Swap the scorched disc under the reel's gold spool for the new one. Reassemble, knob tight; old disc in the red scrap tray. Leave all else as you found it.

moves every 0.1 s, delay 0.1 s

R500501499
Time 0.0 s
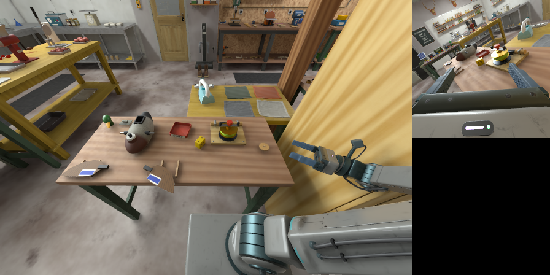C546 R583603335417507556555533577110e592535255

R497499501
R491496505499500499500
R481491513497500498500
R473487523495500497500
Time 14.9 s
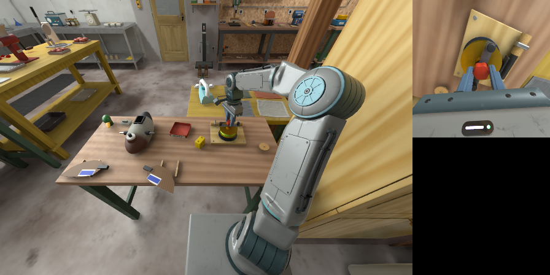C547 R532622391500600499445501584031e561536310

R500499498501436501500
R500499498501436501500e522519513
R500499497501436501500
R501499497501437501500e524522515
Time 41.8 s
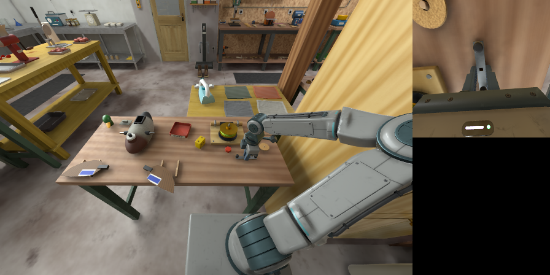C546 R552648354501600500500500400017e601548290

hold
hold
R500499499
R500489499
R501476499
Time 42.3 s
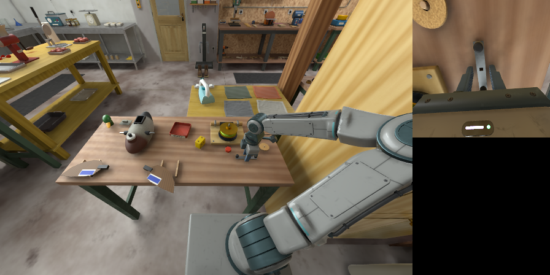C546 R552647354501600500500500400032e601548289

R501462499e498494490
R500453499500499500500e497493489
R499449503501495499500e495493493
R496450508503490497516e492493501
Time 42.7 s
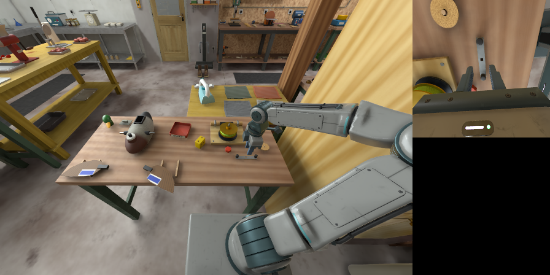C546 R552629355501600501502501400032e599543282

R492461516505482495500
R489474522506476493500
R488486525507474492500
R488492526507473491500
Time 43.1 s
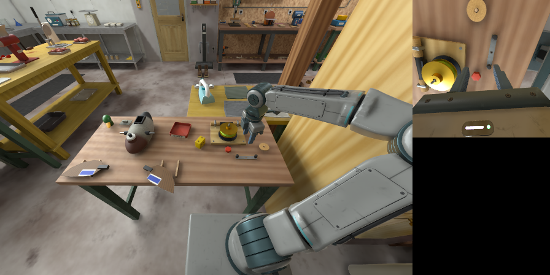C546 R548617363508599510532507405048e596542285

R487497525507473491500
R486499525508473491500
R487500525508473492500
R487500525508473492500e498511527
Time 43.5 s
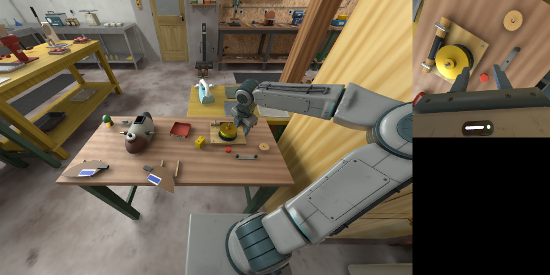C546 R543616372514596522562509422048e594543291

R486500526507474492500e498513528
R486500526508474491500e497513526
R486500525508473491500
R486502524508473492500
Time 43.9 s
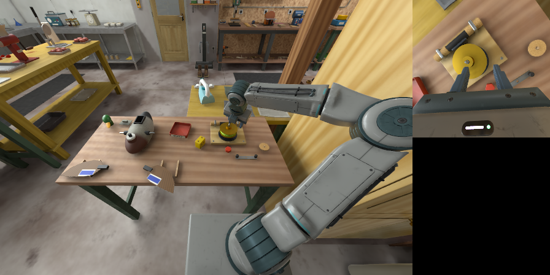C546 R537615384514592537587506452048e593546299

R487510521506477493500
R490519517505482494500
R493525509503489497500
R498525503502495499500e503515518
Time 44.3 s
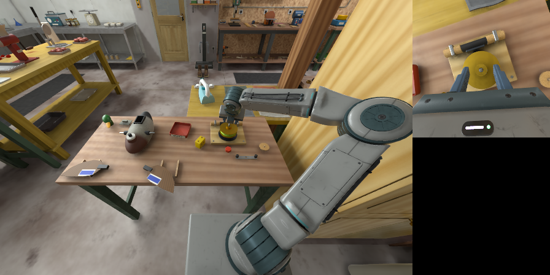C546 R532622392510587548598499482048e593551307

R500521499
R501514498500500500460
R500507498500500501460
R501502498500500501464
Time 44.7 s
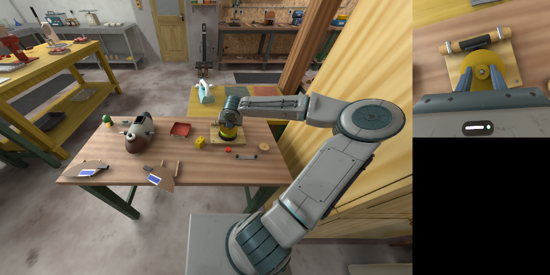C546 R532628393509587548598499483028e594553309

hold
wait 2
R500491499
R500479499
R500469498e497496499
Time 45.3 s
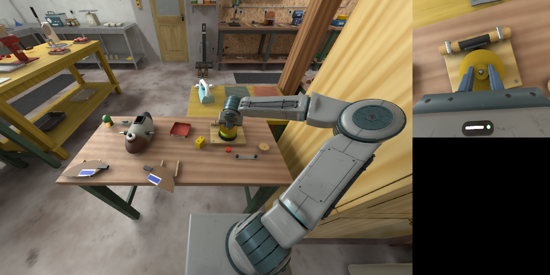C546 R532627393509587548599499483028e594553308

R500466498e497496498
R501466499e497496499
R504466499501501500500e497497498
R516471500501504500500
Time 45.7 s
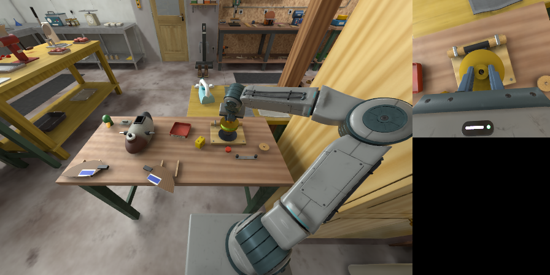C546 R532614393509587548599500483028e593549305

R531479502500507500500
R546489505500509500500
R554497506500511500500e514508495
R558501507500512500500e515510496
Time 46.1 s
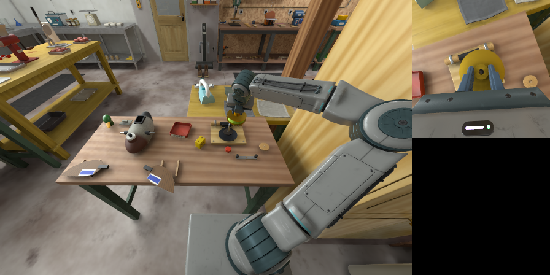C546 R542605394513587547597500475028e595548299

R558503506500512500500e513510498
R554511506501511500500e511512500
R547521505501509500500e511514504
R535533503500507500500e510516510
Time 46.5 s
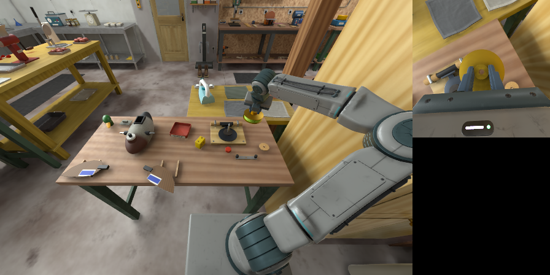C546 R565607398520587545591500460028e602551294

R523541501500505499500e509518515
R510546500e508519518
R503546499e506520520
R500541498e505519519
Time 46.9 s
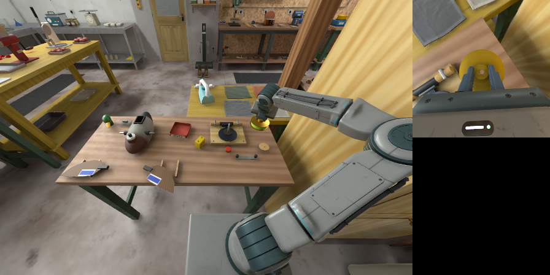C546 R576623399524587543588499453028e606556296

R500535498
R499524498
R499515498
R500507498
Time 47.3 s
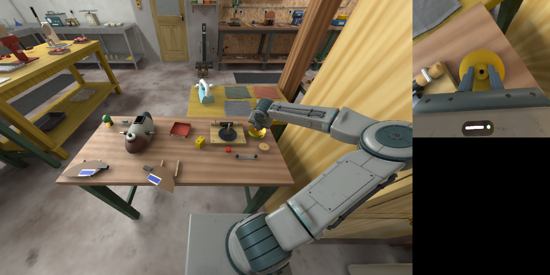C546 R576637399524587543588500453028e608561299

hold
hold
R501500499500500500522
hold
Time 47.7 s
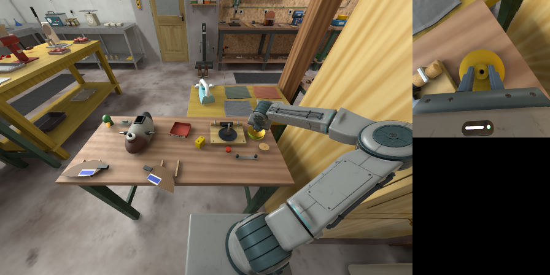C546 R576639399524587543588499453028e608562300

hold
hold
R500498498
R500488498
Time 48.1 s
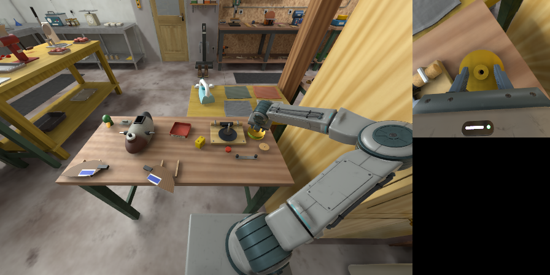C546 R576639399524587543588499453050e608562300

R500475499e497496502
R498461499e495492499
R494453498500499501520e492488498
R479456496500495500500e488487501
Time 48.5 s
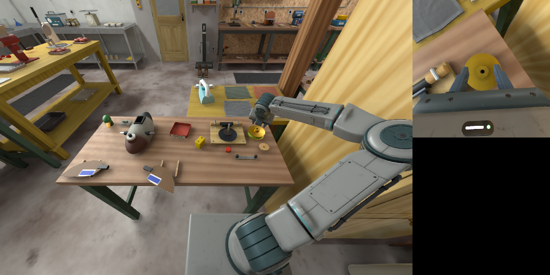C546 R575627399524587543588499453056e607559298

R464466494500492500500e486490508
R451483493500490500500e485494515
R445493492500489500500e485497520
R442499491500488500500e485499524
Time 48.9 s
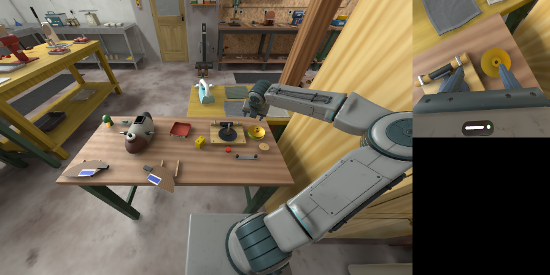C546 R557615396518587546594499465070e600552298

R443502491500488500500e484501525
R448510492500489501500e484503527
R455520493500491501500e486507528
R471533495500494501500e492512528
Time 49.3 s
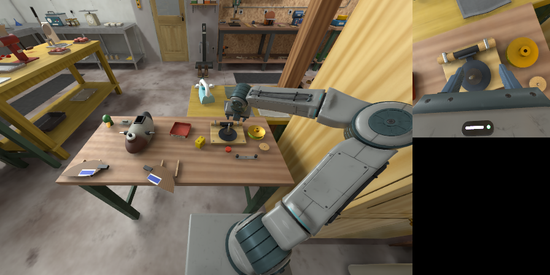C546 R538618394511587548598499479070e596551303

R487542497e497517526
R497541498500499500500e500518522
R500533498e500517519
R500523498
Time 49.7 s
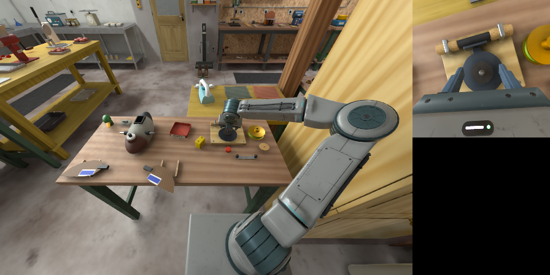C546 R532634393509587548598499483070e594556312

R501515498
R501507499
hold
hold
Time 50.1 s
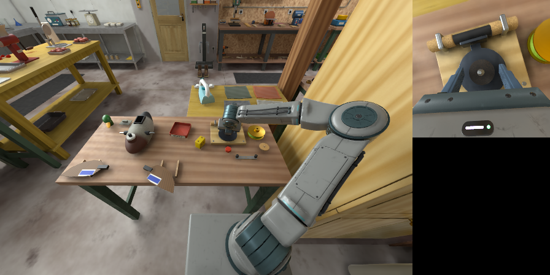C546 R532638393509587548598499483070e594557313

R501500499500500500478
hold
hold
hold
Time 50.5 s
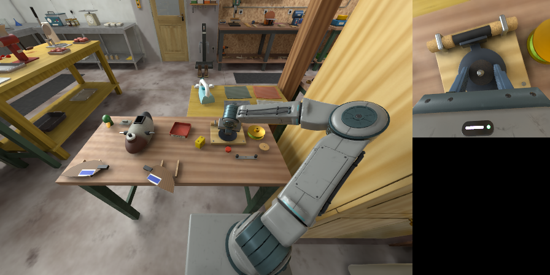C546 R532638393509587548598499482050e594557313

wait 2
R500489499
R500478499
R500470498e499495496
R500469498e499496496
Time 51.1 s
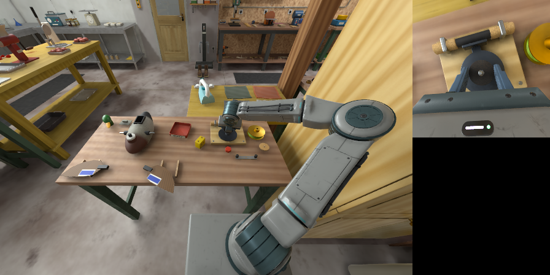C546 R532633393509587548598499483050e594555312

R500467499e498495496
R498467499e496494498
R490470501501498500500e493496505
R479475503501496500500
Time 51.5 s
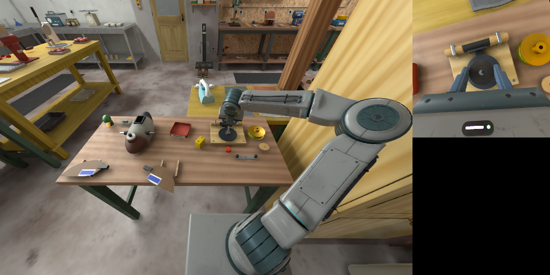C546 R530618393509587548599499483050e592551307

R464485505500493500500
R451495507500491501500
R444501508500490500500e470511538
R443501508500490500500e467513539
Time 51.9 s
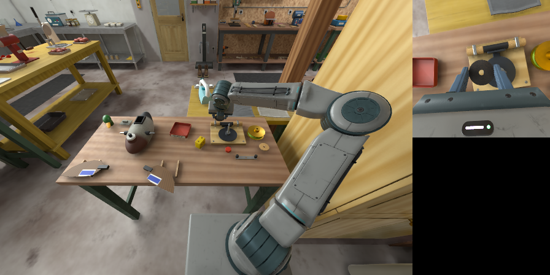C546 R512614396503587549600500495050e583550316

R444501508500490500500e466514538
R444500509500490500500e464514535
R444501508501490500500e463515533
R444502508501490501500e462517531
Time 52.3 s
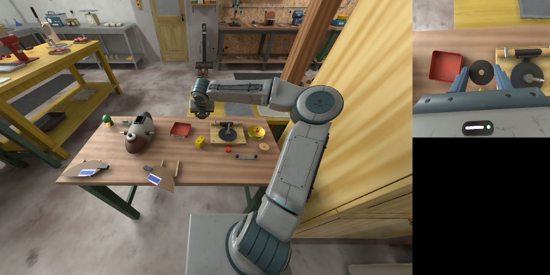C546 R489614400496587549600499509050e569554328

R445503508500490501500e461519530
R447507508500490500500e461521528
R454518507500491500500e464523526
R463529505501493501500e471526524
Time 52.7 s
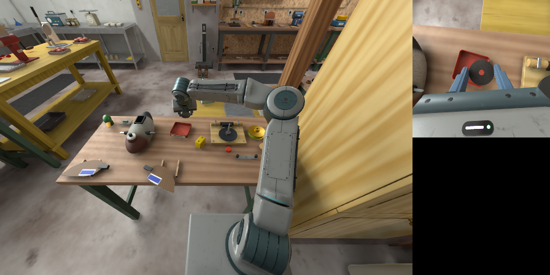C546 R470616403490587548598499521050e558558336

R477539504500495501500e480526520
R489543503e487525517
R497538500e492521513
R499528498e495516510
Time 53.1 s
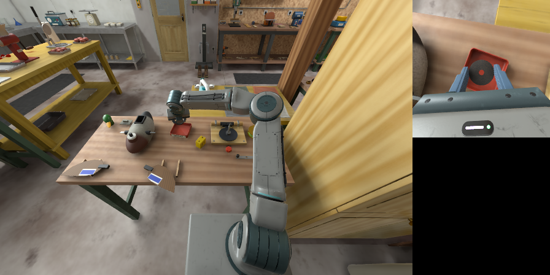C546 R461633406487587547596500527050e551568344

R502515498e496511507
hold
hold
hold
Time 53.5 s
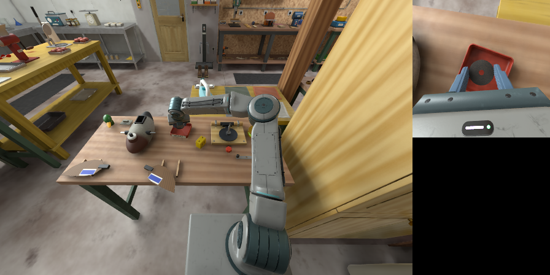C546 R461637405487587547596500527050e551570345

R501500499
R501501499
R502507501
R504514503
R504518503
R502517501
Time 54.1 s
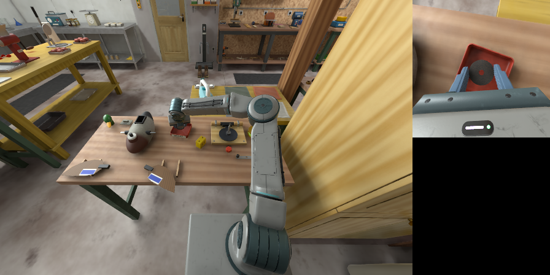C546 R462640406487587547596500527050e551571346

R501514499501499500500
R501510499501499500512
R501505499500500500500
hold
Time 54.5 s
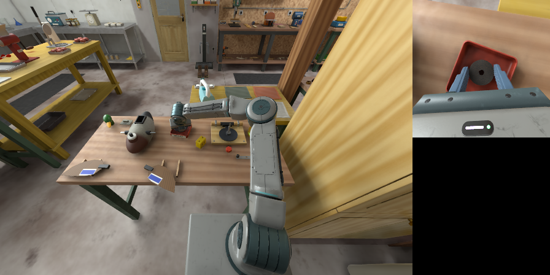C546 R462646407487587547596500528052e551573347

hold
hold
hold
R501488499e498504502
R501475499
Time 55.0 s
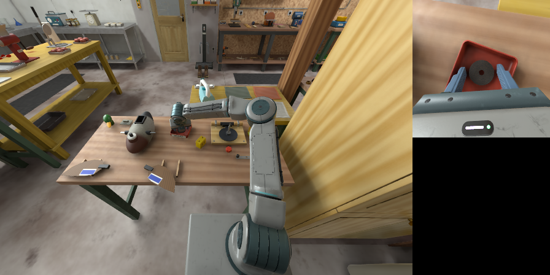C546 R462646407487587547596499527062e550573347

R501459498
R504450498500501500510e498484491
R512446496500502500500e504482489
R523450493500504501500e512480486
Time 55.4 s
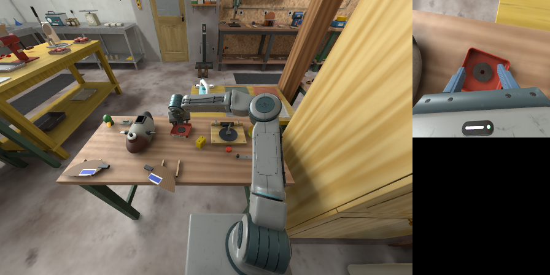C546 R462632407487587547596499527072e552567344

R537462488500507501500e521479483
R548477484500510500500e528482480
R555490482500512500500e532485479
R557496482500512500500e533488477
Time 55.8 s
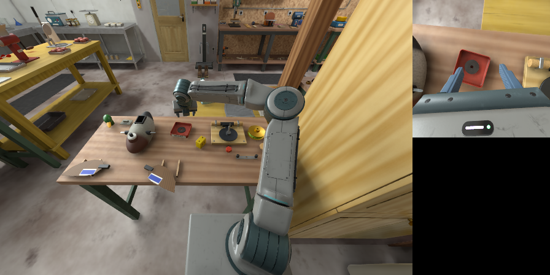C546 R475616403491587548598500518072e561558336

R558499481500512500500e532489476
R557500481499512500500e531491475
R557500481499512500500e529491474
R557500482499512500500e528493473
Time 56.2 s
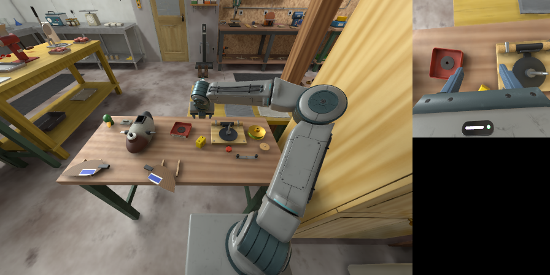C546 R498615396499587549600500501072e576551323

R558500481500512500500e527494472
R557500481500512500500e526496471
R557500480500512500500e524497471
R557500480499511500500e523499470
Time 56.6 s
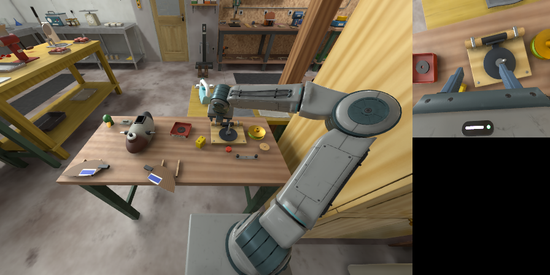C546 R524615388508587548598500482072e591547305

R557500480499511500500e522500470
R556500480500512500500e521503471
R555500480500512500500e520504471
R557500480500512500500e518505471
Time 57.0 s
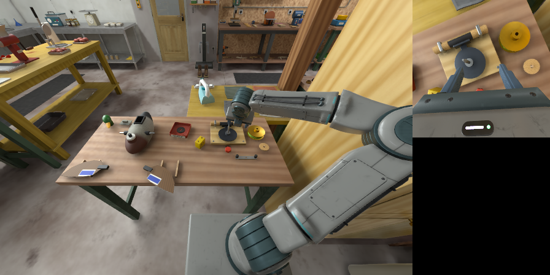C546 R543615381515588546595500468072e598547292

R557502480499512500500e517506472
R555505480499512500500e515508475
R550515483500511500500e513509482
R543526485500509500500e512511490
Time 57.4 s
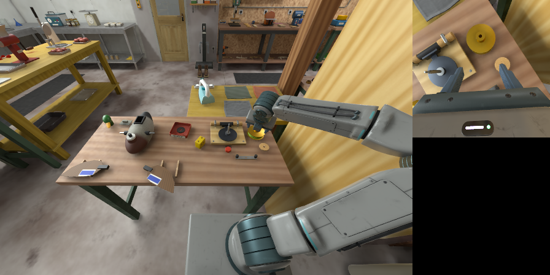C546 R566616373522588542588500453072e606549277

R530538489500506499500e510512503
R517543493500503499500e509513514
R506539497
R502530498
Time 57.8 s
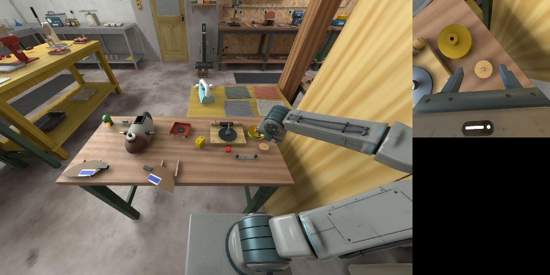C546 R579629369526588540583500445072e611553272

R500516498
hold
R500501499
hold
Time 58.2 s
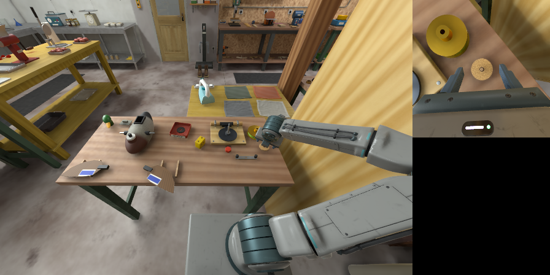C546 R579637369527588540583500445072e612555275

R501501499500501501496
R502507501
R504514503500500500500
R503517503
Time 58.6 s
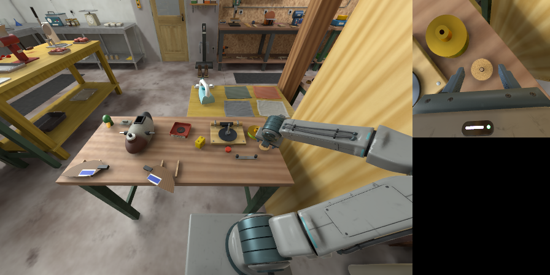C546 R579638369526588540583500444068e612555276

R502516500e505512517
R501513499500500500500
R501510499
R500505499
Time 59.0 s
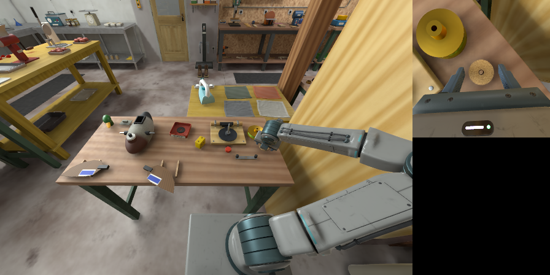C546 R580645370526588539583500444068e614559280

hold
hold
R500501499500500500480
hold
